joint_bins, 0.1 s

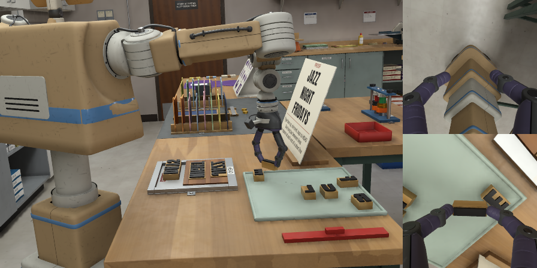R joints 106 65 -118 104 -74 1 60, 344 -446 78, 1 -1 -100, 37 93 -1, 45, tips 0 -31 146, 0 31 146. L joints 116 46 -122 132 -69 4 -53, 299 298 117, 0 1 -100, 71 -70 0, 56, tips 0 37 146, 0 -36 147. Torso joints 501. Base. Camera -759 -905 467, 82 51 -25, 52 -86 -6

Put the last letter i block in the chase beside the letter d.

133 119 123 148 132 125 138 62 128 128 128 128 128 128 129 128 128 128 127 129 128 113 128 128 128 128 128 128 127 128 128 128
